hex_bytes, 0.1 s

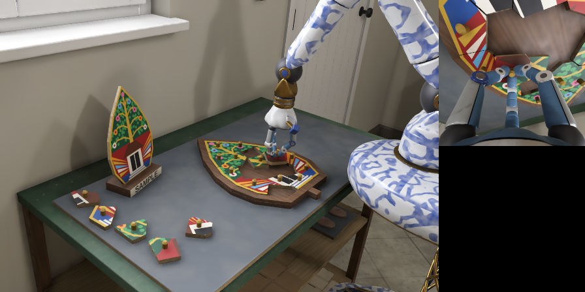R 203 587 1138, -2 100 0, -97 -2 23, 6, tips 0 -13 148, 12 5 146, -7 4 145. Base. Camera 653, 3 45 89, 100 -6 0

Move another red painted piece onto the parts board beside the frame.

7AC7D179C800800800FFF8008008008027ED8058097F77F4800800800
